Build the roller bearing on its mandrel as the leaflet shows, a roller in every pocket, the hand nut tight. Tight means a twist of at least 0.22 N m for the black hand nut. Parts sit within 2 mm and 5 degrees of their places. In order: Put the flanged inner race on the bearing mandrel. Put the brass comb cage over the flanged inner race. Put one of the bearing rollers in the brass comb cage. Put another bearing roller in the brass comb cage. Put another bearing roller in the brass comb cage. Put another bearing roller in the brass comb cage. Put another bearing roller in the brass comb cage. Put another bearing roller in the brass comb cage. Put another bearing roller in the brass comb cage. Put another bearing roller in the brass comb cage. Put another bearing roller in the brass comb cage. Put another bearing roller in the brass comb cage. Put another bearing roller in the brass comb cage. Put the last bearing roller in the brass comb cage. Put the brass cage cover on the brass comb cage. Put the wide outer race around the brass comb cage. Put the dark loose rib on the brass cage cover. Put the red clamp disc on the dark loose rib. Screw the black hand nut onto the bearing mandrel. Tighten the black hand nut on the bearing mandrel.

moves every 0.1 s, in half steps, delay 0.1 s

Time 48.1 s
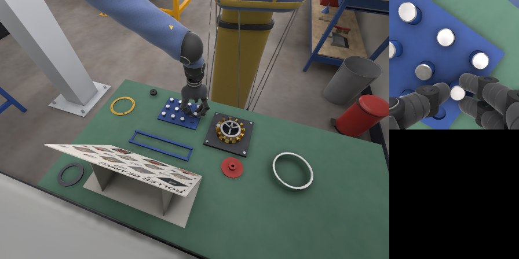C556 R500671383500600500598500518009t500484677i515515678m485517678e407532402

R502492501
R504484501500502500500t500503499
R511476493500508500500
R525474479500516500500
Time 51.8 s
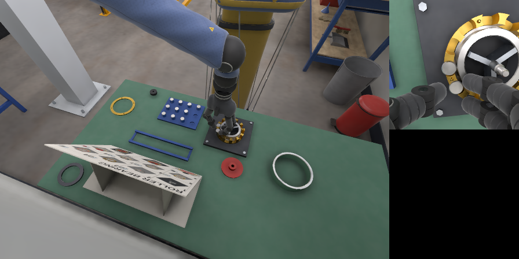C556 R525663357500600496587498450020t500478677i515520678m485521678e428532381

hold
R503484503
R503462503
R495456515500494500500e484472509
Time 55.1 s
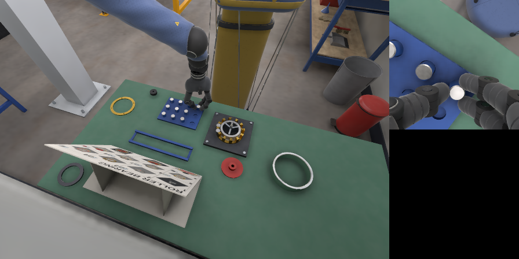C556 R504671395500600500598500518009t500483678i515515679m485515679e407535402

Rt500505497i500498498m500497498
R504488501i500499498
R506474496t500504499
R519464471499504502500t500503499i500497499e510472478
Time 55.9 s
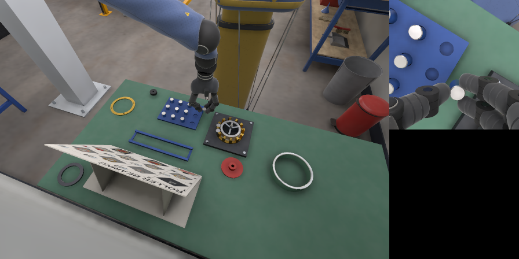C556 R513661378500600500600500510009t500484677i515515678m485515678e417527391

R551472412499512502500e547482453
R551478410498512499500e550484456
R551484412498512499500
R541500428499510502500
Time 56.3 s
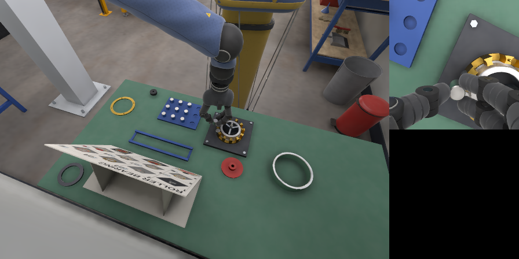C556 R524657358500600500600500500009t500484677i515515678m485515678e429524380

R531514449497508501500
R518512474
R504502495498500499500
hold
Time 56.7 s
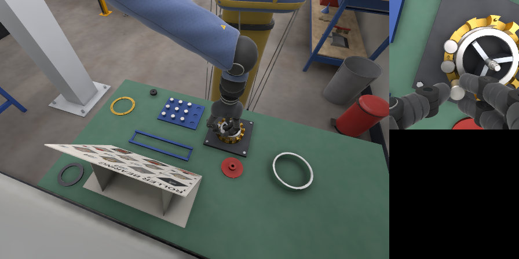C556 R528659350499600500600501497009t500484677i515515678m485515678e434526376

R501496503
hold
R504502501499500497500
R502506501498500495500
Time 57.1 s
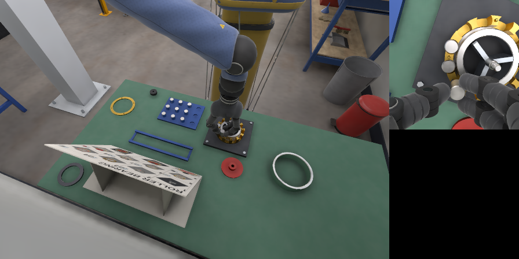C556 R528660350500600499600500497009t500484677i515515678m485515678e434527377

R502508501
R501510503
R503510503
R503508503
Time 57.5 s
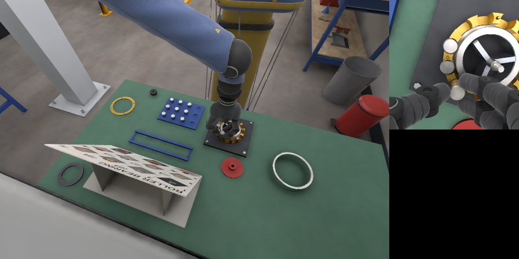C556 R528662350502600498600498497009t500484677i515515678m485515678e433529378

hold
hold
R502498501
hold
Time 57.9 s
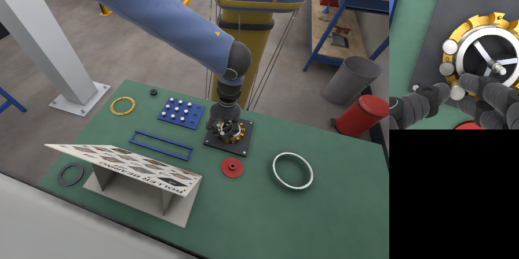C556 R528663350502600498600498497009t500484677i515515678m485515678e432529378

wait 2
Rt500502499i500498499m500499499
Rt500500501i500499500m500499500
Rt500498500i500502500m500502500
Rt500497500i500503500m500503500
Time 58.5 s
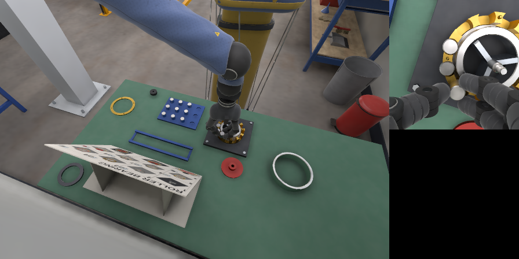C556 R528663350502600498600498497010t500483677i515515678m485516678e433529378

Rt500496499i500505500m500504500
Rt500496500m500504500
Rt500497500
hold
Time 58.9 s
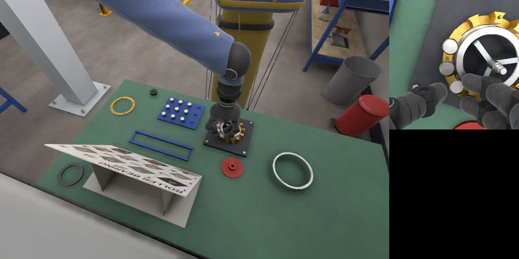C556 R528663350502600498600498497018t500479677i515520678m485520678e433529378

R501482503
R501456504e490470503
R482454515500496500500e476466515
R450478533502492501500e451480536
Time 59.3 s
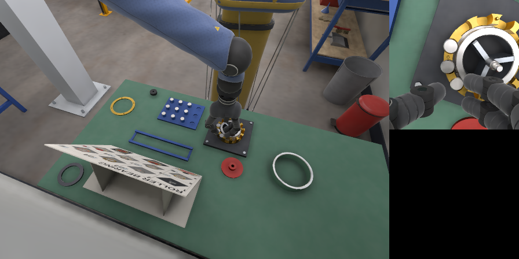C556 R527657351502600498600498497020t500478677i515520678m485521678e430524379

R426502548502488501500
R420514552501486503500
R420520552501486503500
R420524552500486500500e433504569
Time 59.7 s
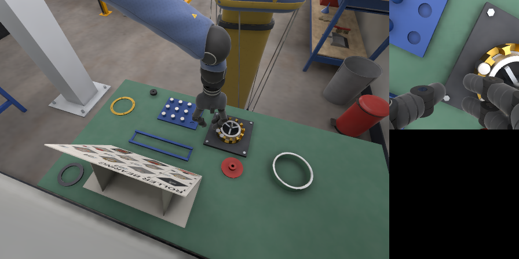C556 R511658361501600499600499507020t500478677i515520678m485521678e415524392

R420522552500484500500
R420520552501484503500
R427520548501488503500
R441516540499490502500e455502560
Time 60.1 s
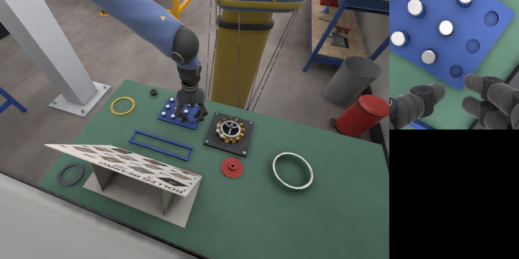C556 R492664372501600500598500519020t500478677i515520678m485521678e402525407

R461510526499492502500e471496539
Re488500517
R499498502
hold
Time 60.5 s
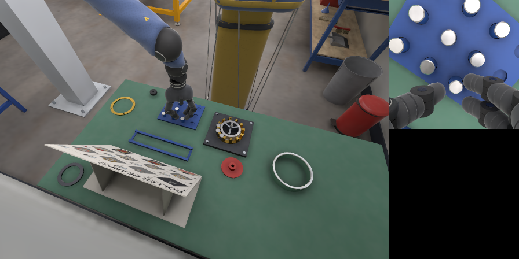C556 R484666376500600499597500523020t500478677i515520678m485521678e398525412

hold
R501508503
R499518504
R499520502
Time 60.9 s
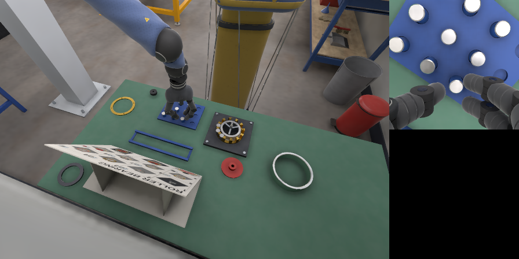C556 R484668376500600500597500523020t500478677i515520678m485521678e398526412

R502518501
R504510501
hold
hold
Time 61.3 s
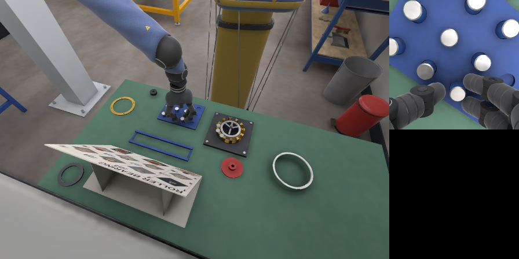C556 R484672376500600500597500523020t500478677i515520678m485521678e399528412

hold
Rt500506500i500494500m500495500
hold
Rt500506500i500494500m500495500
Rt500506500i500494500m500494500
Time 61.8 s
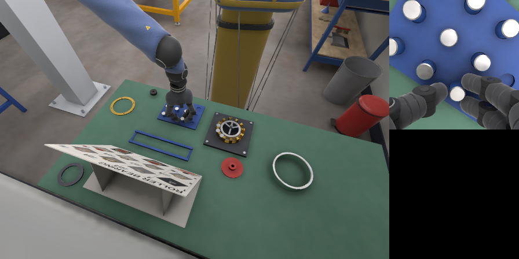C556 R484671376500600500597500523011t500483677i515516678m485517678e399528412

Rt500502499i500499499m500499499
Rt500504498i500497499m500497499
R502492501i500497498m500497498
R502482501
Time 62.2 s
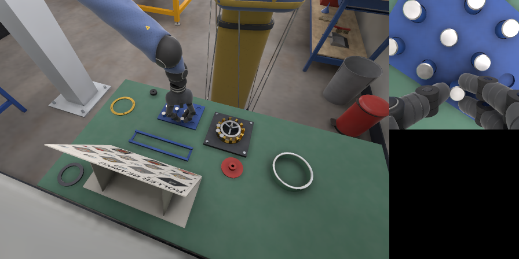C556 R484671376500600500597500523009t500484677i515515678m485517678e399528412

R517472493500506500500
R539466480500514500500e520484469
R561466467502520501500
R577472458502526501500
